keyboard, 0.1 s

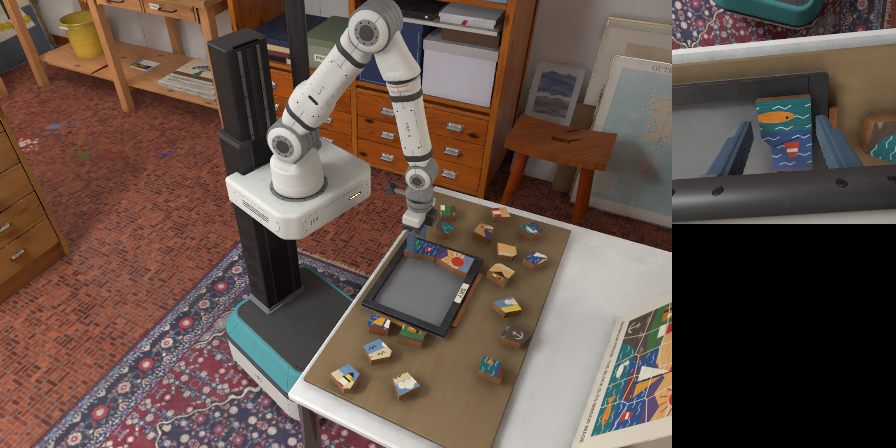R 177 1016 1113, 0 100 -1, 49 1 87, 61. Base. Camera 1078, -3 65 76, 100 4 0

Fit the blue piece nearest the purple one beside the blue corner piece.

> a4 r6 s10 q1 z3
